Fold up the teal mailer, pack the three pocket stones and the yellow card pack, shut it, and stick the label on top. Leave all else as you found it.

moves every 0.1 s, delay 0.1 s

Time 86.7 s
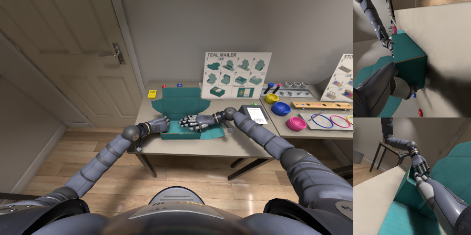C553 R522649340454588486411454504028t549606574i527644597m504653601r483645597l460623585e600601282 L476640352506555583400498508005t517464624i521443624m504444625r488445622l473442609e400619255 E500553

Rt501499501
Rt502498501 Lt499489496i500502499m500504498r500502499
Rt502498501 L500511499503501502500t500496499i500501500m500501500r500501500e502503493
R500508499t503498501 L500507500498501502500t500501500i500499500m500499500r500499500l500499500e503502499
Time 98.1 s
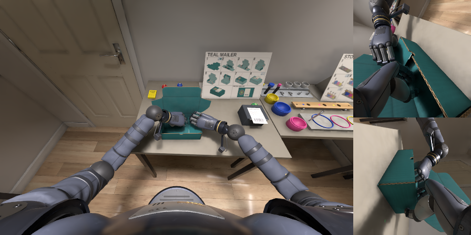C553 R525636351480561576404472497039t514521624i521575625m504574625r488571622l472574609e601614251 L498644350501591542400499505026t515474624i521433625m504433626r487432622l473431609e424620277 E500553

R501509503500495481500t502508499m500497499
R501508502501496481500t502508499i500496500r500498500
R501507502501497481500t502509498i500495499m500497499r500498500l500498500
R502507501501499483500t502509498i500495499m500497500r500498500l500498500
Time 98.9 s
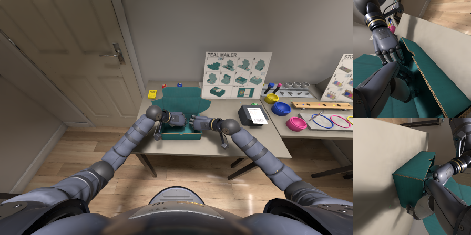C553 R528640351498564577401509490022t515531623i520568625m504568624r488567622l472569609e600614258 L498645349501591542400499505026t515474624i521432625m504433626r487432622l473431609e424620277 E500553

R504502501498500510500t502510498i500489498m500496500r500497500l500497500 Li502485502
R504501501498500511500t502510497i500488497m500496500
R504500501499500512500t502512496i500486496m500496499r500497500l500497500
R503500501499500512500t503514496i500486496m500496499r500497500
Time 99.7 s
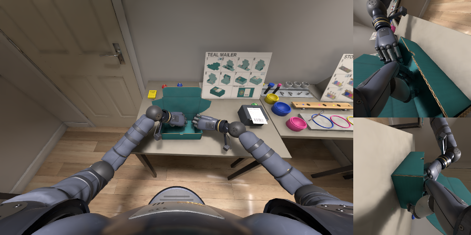C553 R529640351483563575401486490015t514535623i521566625m504563625r488561622l472563609e605611254 L498645349501591542400499505026t515474624i521432625m504433626r487432622l473431609e424620277 E500553

Rt504519493m501493498r500498500
Rt504517494i500484495 Li502486502
Rt505520492i499483494m501493497
R500501501500500496500t502511497i499491498m500496499r500499500
R498501501501500489500t499500500i499500500m499500500r500501500
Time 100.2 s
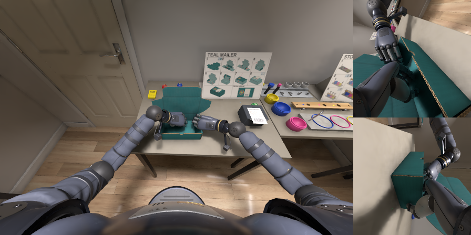C553 R529640351483563576402486490015t515535623i521566625m505563625r488560622l473562609e605611254 L498645349501591542400499505026t515474624i521432625m504433626r487432622l473431609e424620277 E500553

R496502501501500483500t500499500i500502500m499502500r500502500l500502500
R496503502501500481500t500498500i500503500m500503500r500504500l500503500
R498503502501500485500t501508499i501493499m500498500r500498499l500499500 Li502487502
R500503502501500490500t502519495i500486497m500494499
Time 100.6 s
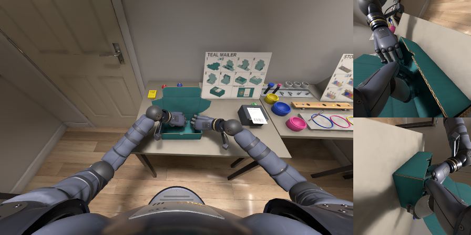C553 R528640351497564577401507489020t515531624i520569626m504564625r488562622l473563609e602612258 L498645350501591542400499505026t515474624i521432625m504433626r487432622l473431609e424620277 E500553

R500502502500500497500t503526491i500482495m500492498
R501503502499500504500t502528488i500480494m501493497
R502503502499500508500t502531486i500480493
R503502501499500509500
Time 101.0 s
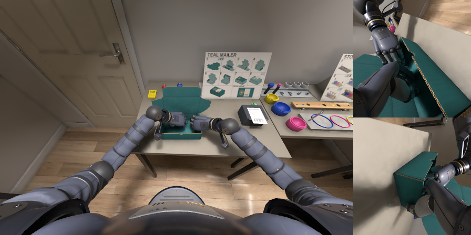C553 R528640351501564577401513490016t516533624i521567626m504561625r488559621l473561609e601612259 L498645350501591542400499505026t515474624i521432625m504433626r487432622l473431609e424620277 E500553

R503502501498500510500
R502501501498499511500t503527487m500494497 Li503487502
R500500501498499512500e505498494
R499499500499500513500t504524490i499489497m500493498r500498500l500498500
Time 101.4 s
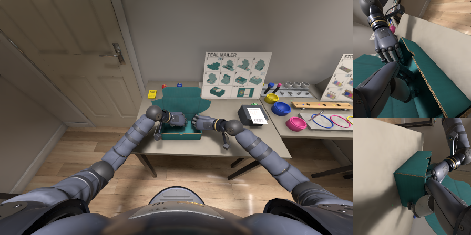C553 R529640351493564576401501490007t514539622i522561624m505560624r488559621l473561609e604610257 L498645349501591542400499505026t515474624i521433625m504433626r487432622l473431609e424620277 E500553

R499499500499500511500r500496499 Li502486502
R499499501t505524489r501495498
Rr501494497
Rt506524488l500498499
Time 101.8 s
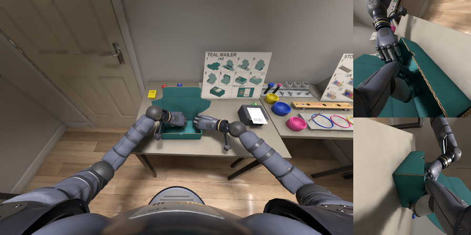C553 R529640351483564575401487490004t513540622i521558624m504559624r487560622l473560609e605610255 L498644349501591542400499505026t515474624i521433625m504433626r487432622l473431609e424620277 E500553

Ri499491496
R498502501503500498500t506520491i499493497m500494497r500495498
R496507500507501492500t505517493i499495498m500495498r500496498l501500500
R496511500509501489500t505515494i499496498
R496513499509500491500t505513495m500496498r500497499
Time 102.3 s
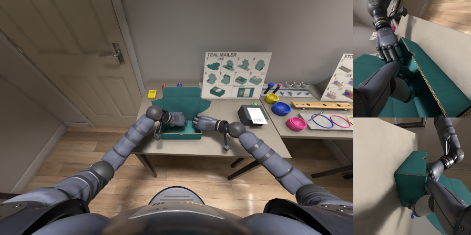C553 R529640352487561578401493490004t514540622i521559624m504559624r488560621l472558609e605611255 L498645350501591542400499505026t515474624i521433625m504433626r487432622l473431609e424620277 E500553

R497515499509500494500t502512496m500498499r500499500
R497515498509500497500t501511496
R498516498509500498500r500499500
Rt501511496i500496499
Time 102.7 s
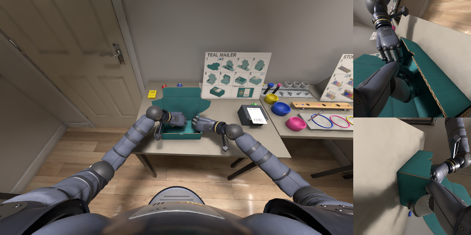C552 R529640352492555583401501490005t516538623i520559624m504559624r487558621l473559609e604612254 L498645350501591542400499505026t515474624i521432626m504433626r487432622l473431609e424620278 E500553

Rl499500500
hold
Rt500511496
Ri500497499
Rm500499500
R499515499505499499500t500508498i500498500m499500500
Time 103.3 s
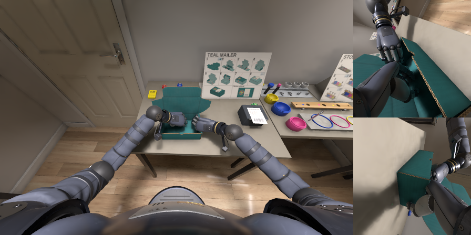C552 R529640352493555584400502491006t516538623i520558624m504558624r487558621l472559609e603613253 L498645350501591542400499505026t515474624i521432626m504433626r487432622l473431609e424620278 E500553

R499512499503499499500t500506498i500499500m500501500 Li502488502
R499508500502499499500t500505499i501500500
R499504500502499499500t500504499
R499503500502499499500t501503499
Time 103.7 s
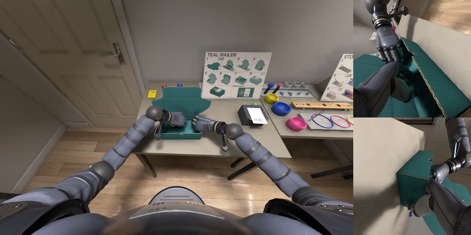C553 R529640351494557582400503490007t515537623i521559624m504559624r487558621l472559609e603612253 L498644350501591542400499505026t515474624i521433626m504433626r487432622l473431609e424620277 E500553

R499503501i499500500m500501500
Rt501504499i499499500m500499500
hold
Rt500504499
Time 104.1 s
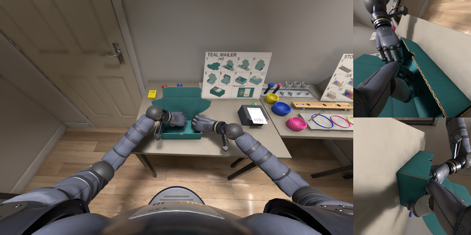C553 R529640351494557582401503490008t516537623i521560625m504560624r487558621l472559609e603612254 L498644349501591542400499505026t515474624i521433626m504433626r487432622l473431609e424620277 E500553

R499505501500500502500t500508498i500498499m500499500
R499509501498500505500t501513496i500495499m500498500
R499511501i500495498
R499513501503500499500t502514495i500496499m500498499 Li503488501
R499514500507499496500t503514495r500499500
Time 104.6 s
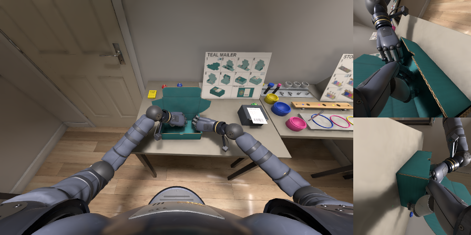C552 R529640352492558581400499490006t514537624i520558624m504558624r487558621l472559609e604612254 L498645350501591542400499505026t515474624i521433626m504433626r487432622l473431609e424620277 E500553

R499515500508499497500i500496499
R500515500507499499500
hold
R499516500506498499500
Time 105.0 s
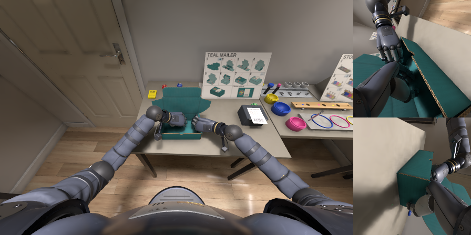C552 R529640352494555584400502491005t516537624i521558624m504557624r487557621l472559609e603613253 L498645350501591542400499505026t515474624i521432625m504433626r487432622l473431609e424620278 E500553

Li502489502
Rr500499500
hold
Li502490502
R499514500506499499500t500511497i500497499m500499500
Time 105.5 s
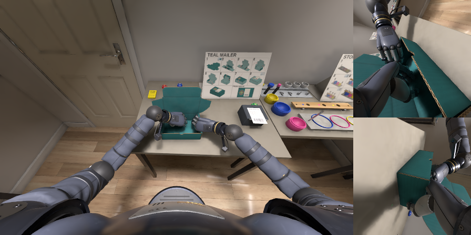C552 R529640352493555583400502491005t516537624i521558624m504557624r487557621l472559609e603613253 L498645350501591542400499505026t515474624i521432625m504433626r487432622l473431609e424620278 E500553

R499511500504499499500t500509497i500499499 Li503490503
R499508500502499499500t500507498m500500501
R499504501501499499500t500506498i500499500
R499502501501499499500i500499500
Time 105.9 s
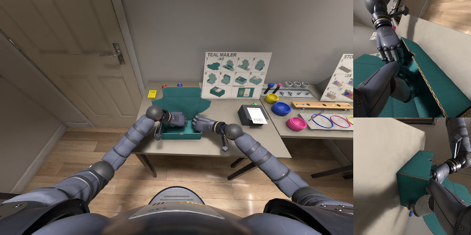C553 R529640351494557582400503491006t515537624i521558624m504558625r487557621l472559609e603613253 L499644350501591542400499505026t515474624i521433626m504433626r487432622l473431609e424620277 E500553

Rt501505498i500499500m500500499
Rt501505499
Li502488501
Rt500505499i500500499
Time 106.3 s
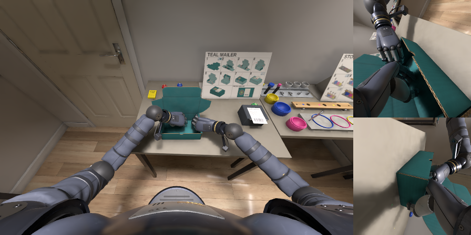C553 R529640351494557582401504490007t515536624i521559625m504558624r487557621l472559609e603612254 L499644349501591542400499505025t515474624i521433626m504433626r487432622l473431609e424620277 E500553

R499505501502499502500t500509497i500498499m500499500
R499509501502499505500t501514495i500495498m500498499r500499500
R500512500503500504500e500502492
R500515500506500499500t501515495e496506490
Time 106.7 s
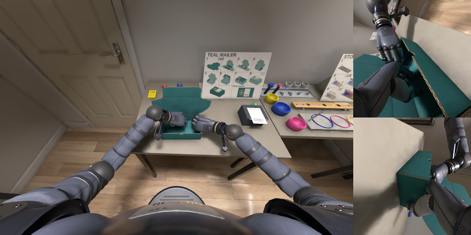C553 R529640351492556583401501490006t515536624i521557624m504557624r487556621l472559609e604612253 L498645350501591542400499505026t515474624i521433625m504433626r487432622l473431609e424620277 E500553

R499516500509499497500r500498499 Li502489502
R500517499510498498500
R500518499510498499500 Li502490502
hold
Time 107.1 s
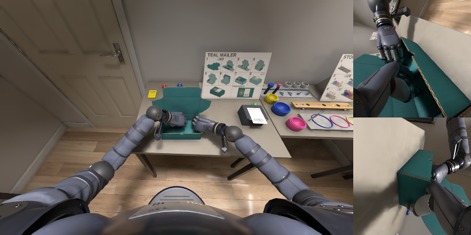C552 R529639352493552585400501491005t518537624i521557624m504557624r487556621l472559609e603613252 L498645350501591542400499505026t515474624i521432625m504433626r487432622l473431609e424620278 E500553

hold
hold
R499513500501498498500t499507498i500498500m500499500r500499500
R499508501494498497500t501500500i500499500m500499500r500499500 Li502491501
R499503502493498498500t502498500i500501500m500502500r500502500l500502500
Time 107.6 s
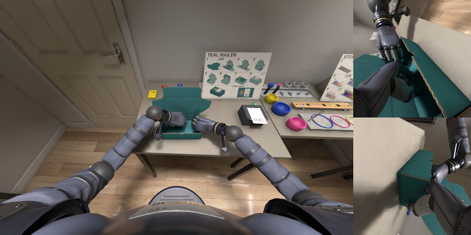C552 R529640352494555583400502491006t516537624i521558624m504557624r487556621l472559609e602614253 L499644350501591542400499505026t515474624i521432626m504433626r487432622l473431609e424620278 E500553

R499497502493499499500t503498500i500503500m500503500r500504500l500503500
R500492502t501497500i500504500m500505500r500505500l500505500
R500489502500500500500t500492500i500507501m500506501r500509500l500508500
R500493501t498492500m500506501r500508500l500508500 Li502490502
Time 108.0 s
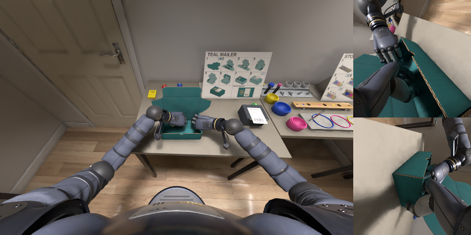C553 R529639351494565576401503490012t518533624i521560624m504560624r487559621l472562609e602612257 L499644349501591542400499505026t515474624i521433625m504433626r487432622l473431609e424620277 E500553

Rt498495500i500504501m500505501r500506500
hold
Ri500502500
Li502490503
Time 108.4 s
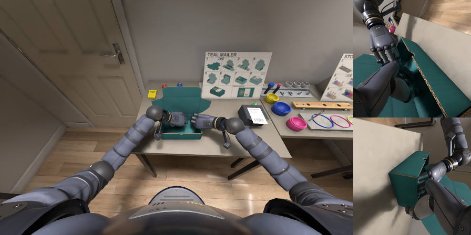C553 R529637351494564576401504490025t516526624i521566625m504567625r487567621l472570609e602612257 L499645349501591542400499505026t515474624i521433625m504433626r487432622l473431609e424620277 E500553

hold
hold
R500502502
hold
hold
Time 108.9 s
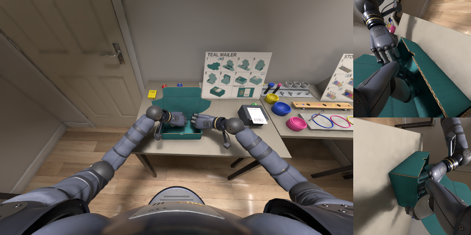C553 R529637351494564576401504490026t515526624i521567625m504567625r487567621l472570609e602612257 L499644349501591542400499505025t515474624i521433626m504433626r487432622l473431609e424620277 E500553

R501501501
Li502489501
R501497501 L499504501i502488501
R500490502 L500493501
R500484502499500500500e500499504 L501476501499500501500
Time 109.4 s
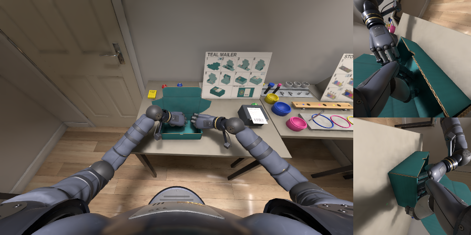C553 R529636351494564576401503490026t515526624i521567625m504567625r487567621l472570609e603612257 L498644349501591541400499505028t515474624i522428626m504433626r487432622l473431609e424620277 E500553

R500481500498501501500 L501459501499499500500i500502499
R500480499494502501500 L495452499498499500500i498509499
R501480499489503500500 L486455497497498500500i498510499
R503481498485504500500 L474467496
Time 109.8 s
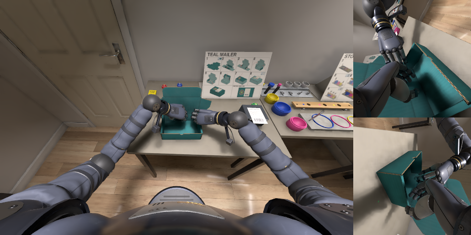C553 R529628351495569572400502491026t515526624i521567625m504567625r487567621l472570609e602611260 L497627349500592539400498504028t515474624i522428626m504433626r487432622l473431609e424616283 E500553

R506483495484505501500 L461482493498498499500e477498493
R509486492484505501500 L453492491497498499500
R510489490484504500500 L451496489497499499500
R509493492487503500500 L462498492498499500500
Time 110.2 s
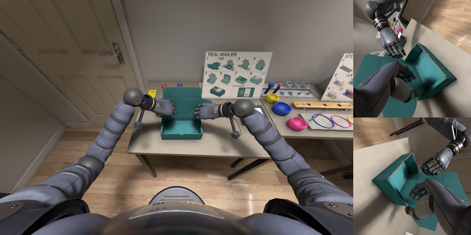C553 R532621347499584555400500498026t515526624i521567625m504567625r487567621l472570609e603607267 L480620345500593535400500501026t515474624i521433626m504433626r487432622l473431609e415614281 E500553

R505497497493502500500 L482500497
L496500500
hold
hold
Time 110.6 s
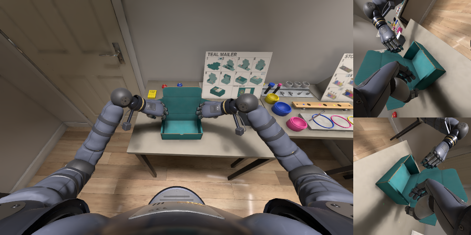C553 R534620346500588547400500500026t515526624i521567625m504567625r487567621l472570609e604605269 L473619344500594534400500500026t515474624i521433626m504433626r487432622l473431609e407613277 E500553

R499500499
hold
hold
L500500500
hold
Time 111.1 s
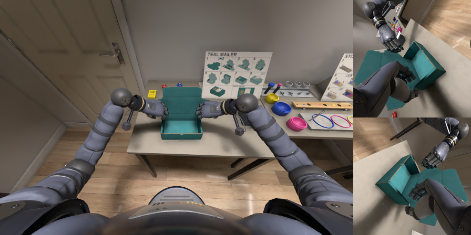C553 R534620346500588547400500500026t515526624i521567625m504567625r487567621l472570609e604605269 L473619344500594534400500500026t515474624i521433626m504433626r487432622l473431609e407613278 E500553

hold
Lt500501500i500498500
Lt500509502i501489502m500494501r500505497l500501500
Lt500523502i502479502m501481502r501519485l503513495
Lt500532500i502469499m502474502r502529463l506527480
Lt500528498i502473497m502473500r502521454l506528462
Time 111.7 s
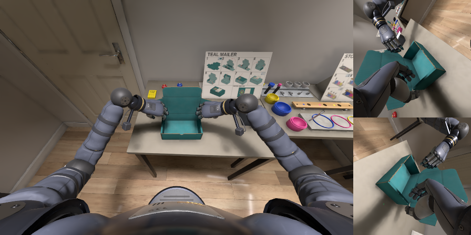C553 R534620346500588547400500500026t515526624i521567625m504567625r487567621l472570609e604605269 L473619344500594534400500500036t515479625i521426627m504429626r487435620l473431609e407613278 E500553

Lt500518496m502478497r501508462l503516461
Lt500508498i501493498r501500484l500504472
Lr500498495
Lr500499497l500499496
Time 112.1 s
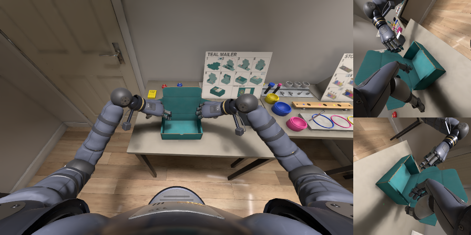C553 R534620346500588547400500500026t515526624i521567625m504567625r487567621l472570609e604605269 L473619344500594534400500500096t515511623i524395625m506397626r490461570l479462568e407613278 E500553

Ll501499498
Rt499499500i500502501m500501500
Rt499491502i500511503m500507502r501496498l501499500
Rt499477502i501521503m501519503r502480485l503487495
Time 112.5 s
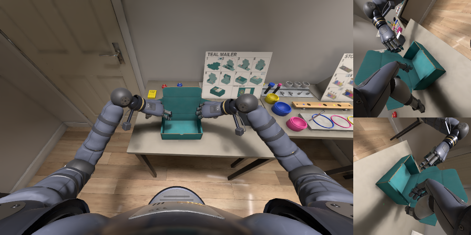C553 R534620346500588547400500500026t515526624i521567625m504567625r487567621l472570609e604605269 L473619344500594534400500500096t515512623i524394624m507394625r490460566l479461560e407613278 E500553

Rt500469500i502531499m501527502r502474467l507472479
Rt501471497i502527496m502530499r502479452l506471462
Rm502522497l504485461
Rr500500480
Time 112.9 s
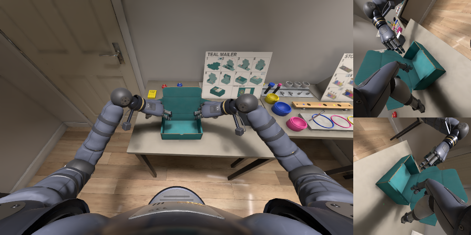C553 R534620346500588547400500500085t515496625i523599626m505594628r489540587l479542588e604605269 L473619344500594534400500500096t515512623i524394624m507394625r490460566l479461560e407613278 E500553

Rt500497499r500502495l500500490
Rm500501500r500501497l500500498
Rl500500498
hold
Rl500500498
